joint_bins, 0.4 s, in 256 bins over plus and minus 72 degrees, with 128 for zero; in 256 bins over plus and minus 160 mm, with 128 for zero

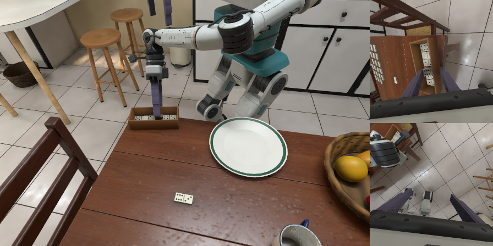R joints 110 41 -85 114 111 -100 76, 375 -148 267, 0 0 -100, 0 -100 0, 128. L joints 80 8 -100 75 58 -97 37, 553 114 39, 29 44 -85, -46 -71 -53, 55. Torso joints 318. Camera 760 665 567, -35 -60 -72, -84 54 -4

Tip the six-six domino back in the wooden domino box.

128 128 128 128 128 128 128 255 128 127 129 129 129 126 129 108 128
